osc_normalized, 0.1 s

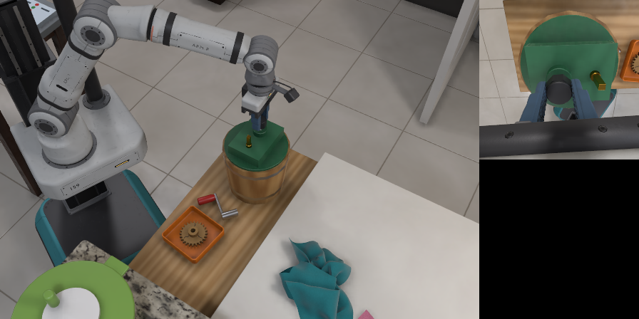R 458 427 257, 0 0 -100, 46 -89 0, 30. Camera 1208 -97 1306, -51 31 -80, 55 84 -2

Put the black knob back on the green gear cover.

[-0.003, 0.000, -0.015, 0.000, 0.000, 0.000, 1.00]
